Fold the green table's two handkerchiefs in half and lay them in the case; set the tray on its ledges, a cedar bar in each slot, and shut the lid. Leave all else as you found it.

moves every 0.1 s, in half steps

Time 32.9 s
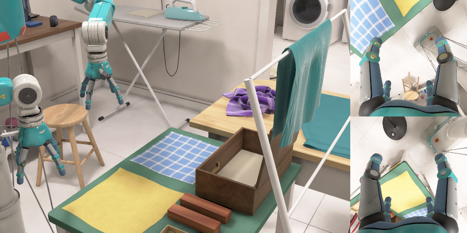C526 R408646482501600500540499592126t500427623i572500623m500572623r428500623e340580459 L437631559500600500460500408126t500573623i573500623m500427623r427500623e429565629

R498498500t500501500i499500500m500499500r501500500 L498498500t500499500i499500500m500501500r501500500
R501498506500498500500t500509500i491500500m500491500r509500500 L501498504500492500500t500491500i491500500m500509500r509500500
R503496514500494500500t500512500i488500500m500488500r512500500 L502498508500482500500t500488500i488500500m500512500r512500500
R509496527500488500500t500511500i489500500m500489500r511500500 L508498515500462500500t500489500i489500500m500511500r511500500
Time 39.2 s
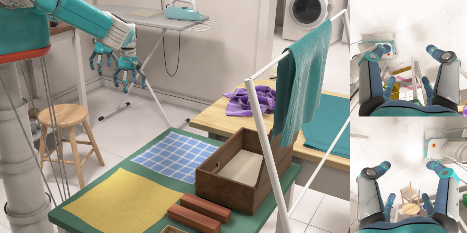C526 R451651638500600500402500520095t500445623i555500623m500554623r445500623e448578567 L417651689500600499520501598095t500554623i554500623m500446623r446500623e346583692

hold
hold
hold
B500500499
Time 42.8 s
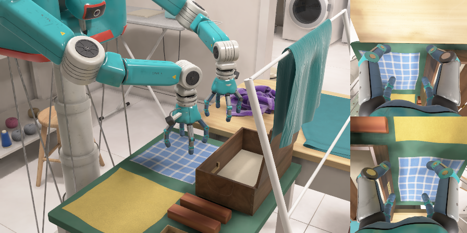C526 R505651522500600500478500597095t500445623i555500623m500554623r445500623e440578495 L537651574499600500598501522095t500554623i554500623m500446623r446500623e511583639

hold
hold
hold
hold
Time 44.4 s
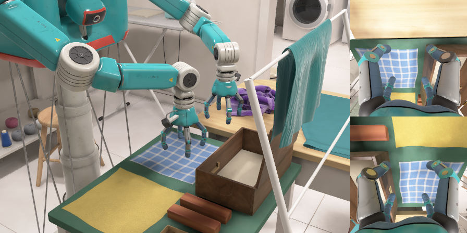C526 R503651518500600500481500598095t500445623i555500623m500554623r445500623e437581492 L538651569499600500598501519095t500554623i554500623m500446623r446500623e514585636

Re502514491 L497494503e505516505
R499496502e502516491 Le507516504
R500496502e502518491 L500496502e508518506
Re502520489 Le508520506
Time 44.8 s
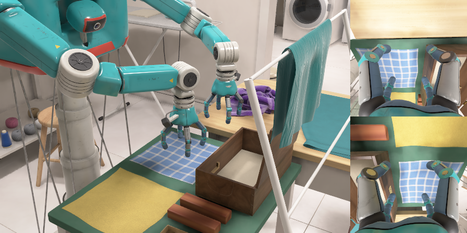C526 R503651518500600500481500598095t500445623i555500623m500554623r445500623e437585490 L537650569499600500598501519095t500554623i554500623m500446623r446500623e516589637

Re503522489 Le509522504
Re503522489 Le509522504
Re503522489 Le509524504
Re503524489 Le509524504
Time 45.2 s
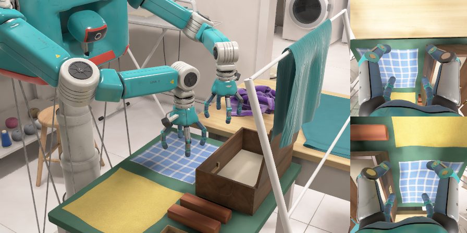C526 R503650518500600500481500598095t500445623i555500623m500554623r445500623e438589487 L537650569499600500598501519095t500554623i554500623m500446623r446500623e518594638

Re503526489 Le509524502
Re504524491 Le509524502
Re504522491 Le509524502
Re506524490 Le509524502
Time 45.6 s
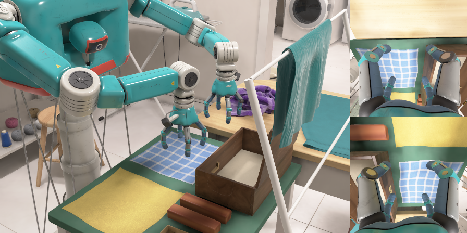C526 R503650518500600500481500598095t500445623i555500623m500554623r445500623e439595485 L537650569499600499598501519095t500554623i554500623m500446623r446500623e520599639

Re506524492 Le510526500
Re506524492 Le510526500
R500496500e506524492 Le510524500
Re506526492 Le510526500
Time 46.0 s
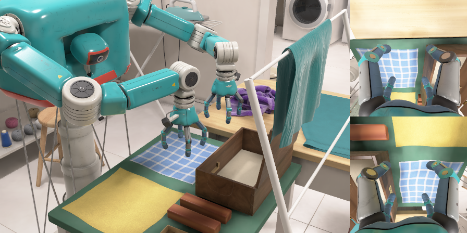C526 R503650518500600500481500598095t500445623i555500623m500554623r445500623e440600483 L537650569499600499598501519095t500554623i554500623m500446623r446500623e522604639

Re507526494 Le510526498
Re507526494 Le510526498
Re507524494 Le510524498
Re507524494 Le510526498
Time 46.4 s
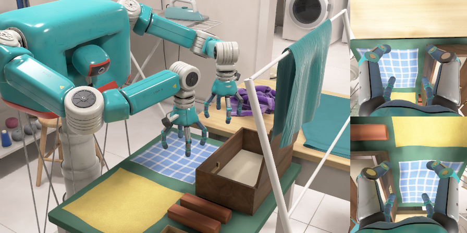C526 R503650518500600500481500598095t500445623i555500623m500554623r445500623e441606481 L537650569499600499598501519095t500554623i554500623m500446623r446500623e524610639

Re507522494 Le509526496
Re507524494 Le509526496
Re507524496 Le509524496
Re507522496 Le509524496
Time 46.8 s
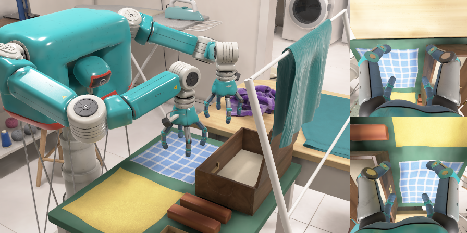C526 R503650518500600500481500598095t500445623i555500623m500554623r445500623e443611480 L537650569499600499598501519095t500554623i554500623m500446623r446500623e526615638

Re507522496 Le509524496
Re510524498 L499498502e509524494
Re510522498 Le509524494
Re510522498 Le509524494
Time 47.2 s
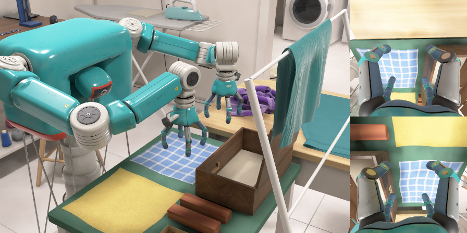C526 R503650518500600500481500598095t500445623i555500623m500554623r445500623e445616479 L537650569499600499598501519095t500554623i554500623m500446623r446500623e528621637

Re510522498 L498498500e508522492
Re510520498 Le508522492
Re510520498 Le508522492
Re508520500 Le509516494
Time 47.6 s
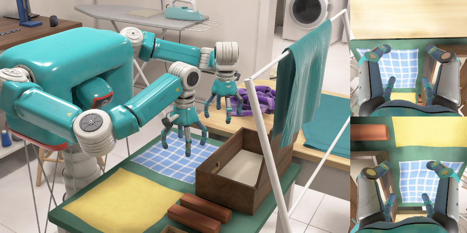C526 R503650518500600500481500598095t500445623i555500623m500554623r445500623e447620479 L537650569499600499598501519095t500554623i554500623m500446623r446500623e530626635

R500498502e508516500 Le507508496
R499500502e506514499 Le508504498
Re506512499 Le506504501
Re504512499 Le506502501
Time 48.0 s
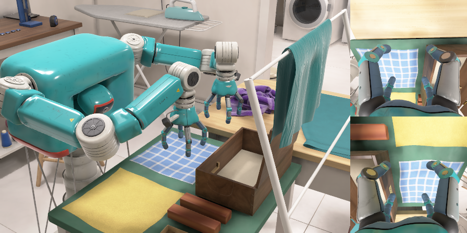C526 R503650518500600500481500598095t500445623i555500623m500554623r445500623e448623478 L537650569499600499598501519095t500554623i554500623m500446623r446500623e532627634

Re504510499 Le504502501
Re504508499 L499500502e504504499
hold
Re502508500 Le502502500
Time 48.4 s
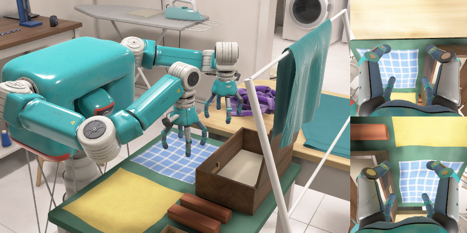C526 R503650518500600500481500598095t500445623i555500623m500554623r445500623e449625478 L537650569499600499598501519095t500554623i554500623m500446623r446500623e532627634

L500498500
hold
R500498500
hold
hold
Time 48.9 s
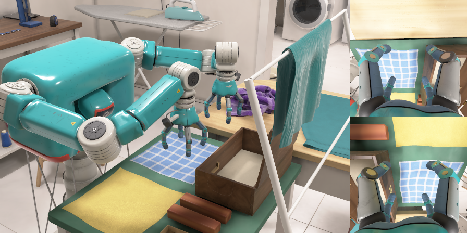C526 R503651518500600500481500598095t500445623i555500623m500554623r445500623e449625478 L537651569499600499598501519095t500554623i554500623m500446623r446500623e533627634

hold
R495502505 L494502501
R491512513 L484512502
R485524522 L471524501
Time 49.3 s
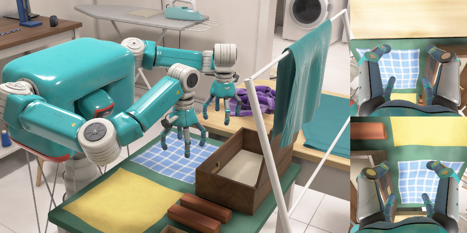C526 R502653520500600500481500598095t500445623i555500623m500554623r445500623e449626479 L535653569499600499598501519095t500554623i554500623m500446623r446500623e533628635

R476534535 L455534501
R466542545500502500500 L441544502
R458550556 L429550503
R459554559 L425554504
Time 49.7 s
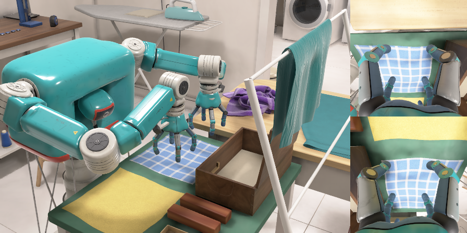C526 R495663530500600500482500598095t500445623i555500623m500554623r445500623e448634480 L522663570500600499598501519095t500554623i554500623m500446623r446500623e531635636

R460556557500500502500 L429556503
R466554545 L441554502502502500500
R474556535 L455554501
R485550522 L471550501
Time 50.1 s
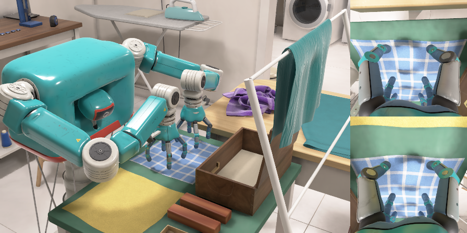C526 R489674539500600500482500598095t500445623i555500623m500554623r445500623e447643484 L511674570500600500598500518095t500554623i554500623m500446623r446500623e529643635

R492542510 L486544501
R497532503 L496534501
R498524500 L498524500
R498522500500500502500 L500522500500500502500
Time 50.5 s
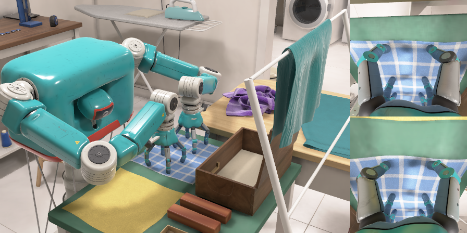C526 R488679540501600500482500598096t500445623i555500622m500554622r445500623e446646484 L510680570500600500598500518095t500554623i555500623m500446623r446500623e528646636

R498516500 L500516500r499500500
R498512500i500500501 L498512500
R498508500m500501501 L498508500t500501500
Rr500500501 L498506500m500499500
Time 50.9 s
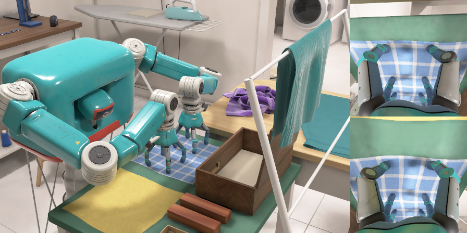C526 R488679540500600500482500598096t500445623i555500623m500554623r446500623e446646484 L510680570499600500598501518095t500555623i555500623m500446623r446500623e528647636

R498506500i500500501
hold
L498504500r498500501
R498506500r499500501
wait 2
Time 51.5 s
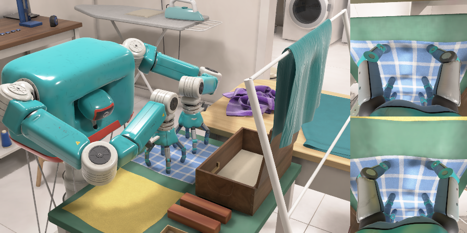C526 R488679540500600501482499598096t500445623i554500623m500555623r445500623e446646484 L510680570500600500598500518096t500555623i555500623m500445623r446500623e528647636

Li499500501
L499506502
Lr497500500
R498506500502500501500i501500500
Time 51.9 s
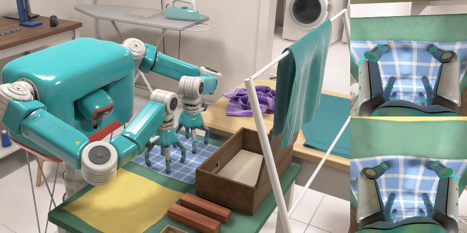C526 R488679540500600501482500598096t500445623i554500623m500555623r445500623e446646484 L510680570500600500598500518096t500555623i555500623m500445623r446500623e528646636

hold
L500506500
hold
Rr499500500 Lr497500500
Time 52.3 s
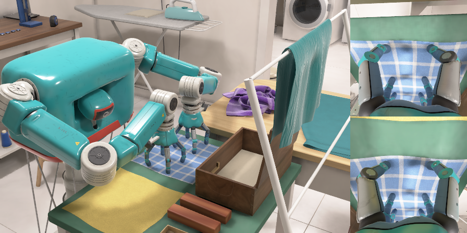C526 R488679540500600501482499598096t500445623i554500623m500555623r445500624e446646484 L510680570499600500598501518097t500555623i555500623m500445623r446500623e528646636

hold
Rt500505500i495500500m500496500r504500500 Lt500495500i496500500m500505500r504500500
R498508500500500500500 L498508500
Lt500495500m500505500r505500500
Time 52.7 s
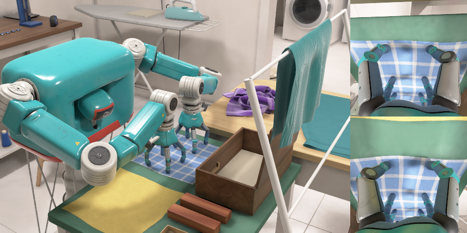C526 R488679540501600501482499598093t500446623i554500623m500554623r445500623e446646484 L510680570500600500598500518091t500553623i555500623m500448623r446500623e528647636

Rt500504500i494500501m500496500r505500500 Li495500500m500505500r505500500
L499506502i494500500r506500500
Rt500501500m500495500 Lt500499500i499500500m500506500
Rt500499500m500495500r505500500 Lt500501500
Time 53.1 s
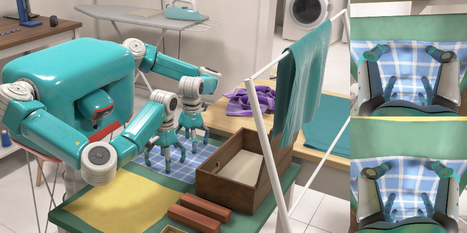C526 R488679540500600501482499598091t500447623i554500623m500552623r446500623e446646484 L510680570500600500598500518090t500552623i555500622m500449623r448500623e528647636

Ri494500500m500495500 L500506502r506500500
Rm500495500r506500500
R500506500i499500500m500495500 Lm500501500
Rm500495500r506500500 L500508502r506500501
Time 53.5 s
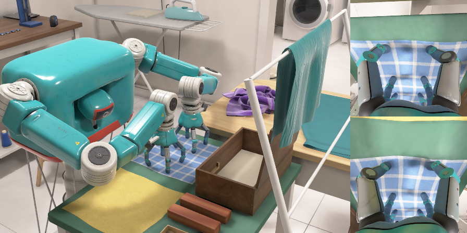C526 R488679540500600501481499598090t500447623i553500622m500550623r448500623e446646484 L510680570500600500598501518090t500553623i555500622m500449623r450500622e528647636

Rm500495500r506500500 Lr506500501
Rm500495500 L500506502
Rm500494500r506500500
R500508500m500499500
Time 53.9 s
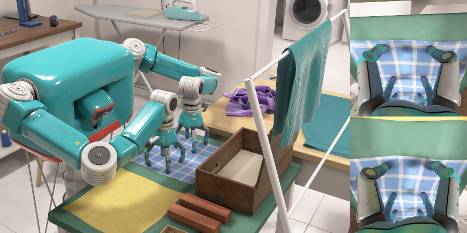C526 R488679540501600501481499598088t500447623i554500622m500548623r450500623e446646484 L510680570500600499598500518090t500553623i555500622m500449623r450500623e528647636

hold
Lt500499500i497500501m500502500r502500500
R500506500 Lt500485499i476500499m500522498r522500498
Lt500469495i455500491m500542489r542500488
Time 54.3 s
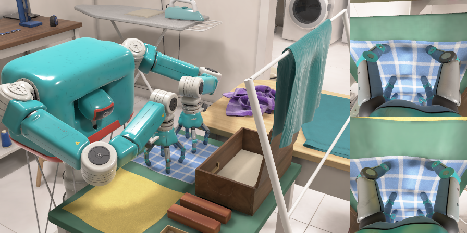C526 R488679540501600501481499598088t500447623i554500622m500548623r451500623e446646484 L510680570500600499598500518090t500553623i555500622m500449623r450500623e528647636

Rt500507500i490500501m500492500r509500500 L500508502t500458487i441500477m500554475r556500474
Rt500523498i468500496m500469494r531500495 Lt500462484i445500472m500544474r546500472
Rt500537491i449500484m500452481r548500482 Lt500471485i466500478m500529482r529500482
Rt500542486i443500475m500451474r551500474 Lt500485494i483500493m500520492r520500492
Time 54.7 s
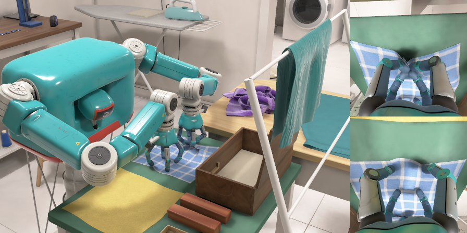C526 R488679540500600501482500598048t500462622i532500621m500524618r475500619e446646484 L510681570499600500598501518004t500511612i506500610m500493610r494500609e527647636

R499506502t500537483i457500474m500464477r537500476 L500502502t500487495i482500491m500521490r520500490
Rt500523489i477500488m500480491r521500490 L500504502t500484491i480500486m500523485r522500485
Rt500511497i482500492m500479490r521500490 L498504500t500486492i477500481m500526480r525500480
R500500500t500509498i480500488m500477486r522500486 L498502500t500485490i476500479m500527478r526500478
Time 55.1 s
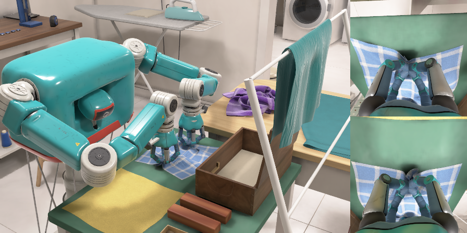C526 R488680540500600501482499598000t500493612i506500613m500505613r494500613e446647484 L510682570499600500598501518000t500506614i506500615m500494614r496500614e527647637

R500506500t500512494i477500483m500475481r525500481 L499504502t500485490i475500479
R498506500t500514492i476500480m500473478r527500478 Lt500484489i475500477m500528476r527500476
R498502500t500514490i475500478m500472476r528500476 L498506500i474500476
Rt500515490i474500477m500471475r528500475 Lm500528475r528500475
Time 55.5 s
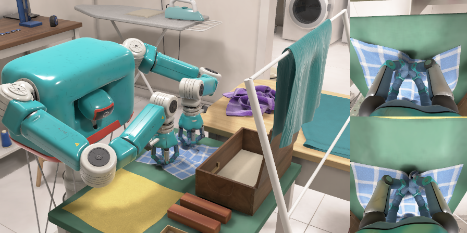C526 R488681540501600501482499598000t500494615i506500616m500505615r495500616e445647484 L510681570500600500598500518000t500506615i505500616m500494616r496500615e527647637

Rt500515489i473500476m500471474r529500474 Lt500483487m500529474
Rt500516488i473500475r529500473 Lr528500474
Rt500513491i476500479m500474478r526500478 Lt500486490i477500479m500526478r525500478
Rt500496501i495500495m500494495r506500495e501496498 L498506500t500503501i496500496m500506496r505500496e503496503
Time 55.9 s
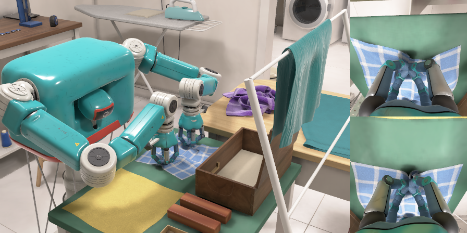C526 R488681540501600501482499598000t500494615i506500616m500505616r495500616e446647484 L510681570500600500598500518000t500506615i505500616m500495616r496500616e527647637

R498500500t500472507i525500506m500525506r475500506e505486495 L498502500t500528507i526500506m500475507r474500507e505488505
R499494502t500464508i539500507m500540507r461500507e507482494 L498496500t500536508i539500507m500461507r460500508e507484502
R499484504t500459506i542500505r457500505e509474496 L498486500t500541507i543500506m500461506e508476500
R497478505499502502500t500465502i538500501m500530502r461500501e511464495 L498480499t500535502i538500501m500465502r467500502e512464497
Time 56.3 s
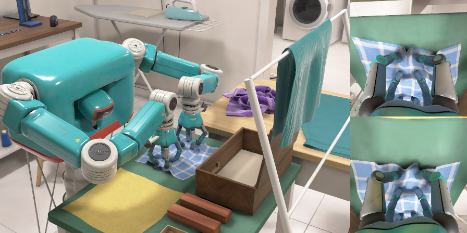C526 R488679541501600501482499598056t500464623i533500623m500534623r467500623e447643483 L509680570499600500598501518054t500535623i533500623m500467623r469500623e529643637

R498472507t500478499m500515500r474500498e514456497 L497474497t500525499i528500498m500480500r475500499e514454497
R497468511t500499500i504500500m500505500r496500500e514452497 L493466498t500502500i505500500m500495500r491500500e513452495
R496470509t500508501i494500501m500499500r507500501e512456497 L493470498t500492501i493500501m500503500r501500500e509456496
R497478505499500502500t500510501i491500501r510500501e508466498 L496478499500500502500t500489501i489500501m500505500r506500500e505466497
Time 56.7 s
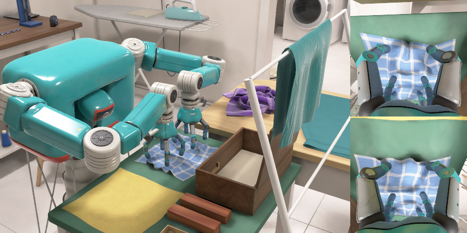C526 R487673543500600501482499598083t500450623i551500622m500547623r448500623e450633482 L509674569499600500598501518086t500551623i553500623m500451623r450500623e532633636

R497486503e504478501 L498486500m500504500r505500500e504478499
R499494502
L498496500
hold
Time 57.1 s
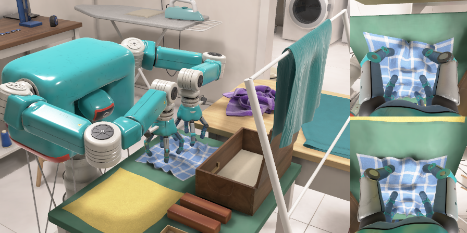C526 R487672543499600500482500598076t500455623i545500623m500545623r455500623e450630482 L508673569498600500598502518077t500545623i546500623m500455623r455500623e532630636

hold
R499502502 L498502500
R499510502 L498510500
R499518502 L498518500
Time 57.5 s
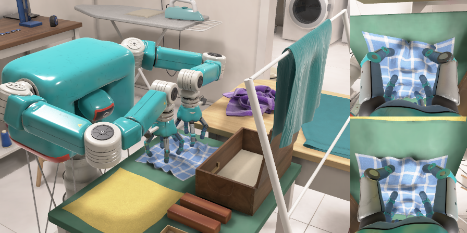C526 R487673543499600500482500598076t500455623i545500623m500545623r455500623e450631482 L508673569498600500598502518077t500545623i545500623m500455623r455500623e532631636

R498522500501498498500 L498520500500500498500
R498524500 L498520500
R496522501 L498518500
R499518502 L498516500
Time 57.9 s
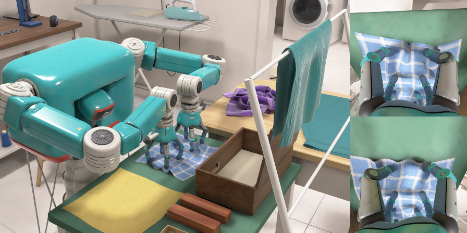C526 R487678543500600501481499598076t500455623i545500623m500545623r455500623e449634482 L508679569499600500598501518077t500545623i545500623m500455623r455500623e532634636

R499514502 L498512500
R498514500 L500510500500500498500
L500512500
R498512500i499500501r500500501 Lt500499500i499500501
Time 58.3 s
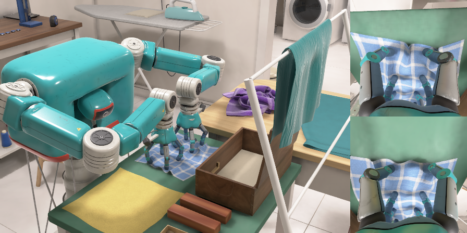C526 R487679543500600501481499598076t500455623i545500622m500545623r455500623e449635482 L508680569500600500598500518077t500545623i546500622m500455623r455500623e531634636

hold
Rm500499501 Li498500501m500501501r501500501
R498510500 L500510500
Li498500501
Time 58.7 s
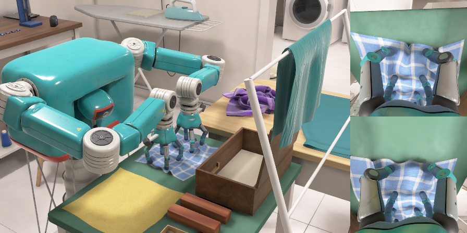C526 R487679543500600501481499598076t500455623i545500623m500545623r455500623e449635482 L508680569500600500598500518077t500545623i546500623m500455623r455500623e531634636

Ri499500501r500500501
hold
Li497500501
Ri499500501
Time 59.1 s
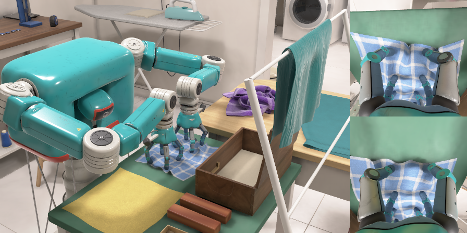C526 R487679543500600501481499598076t500455623i545500623m500545623r455500623e449635481 L508680569500600500598500518076t500545623i546500623m500455623r455500623e531634636

Rt500505500i495500500m500495500r505500500 Lt500495500i494500500m500505500r505500500
R498512500 Li495500500
Rt500505500 Lt500495500
Rt500505500 Lt500495500i499500500
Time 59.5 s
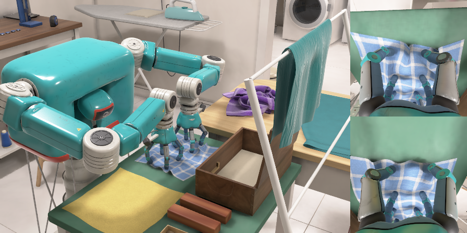C526 R487679543500600501481499598074t500457623i545500623m500545623r455500623e449635482 L508680569500600500598500518073t500542623i546500623m500455623r455500623e531634636

Lm500505500
Rt500505500i499500500m500499500r501500500 Lt500495500m500501500r501500500
Ri494500500m500494500r506500500 Lt500495500i499500500
Rt500511498i484500498m500484498r516500498 Lt500493499i491500500m500509500r509500500
Rt500518495i474500494m500474494r526500494 L499510502500500502500t500486497i480500497m500520497r520500497
Rt500520495i472500493m500471493r527500493 Lt500480494i471500493m500529493r529500493
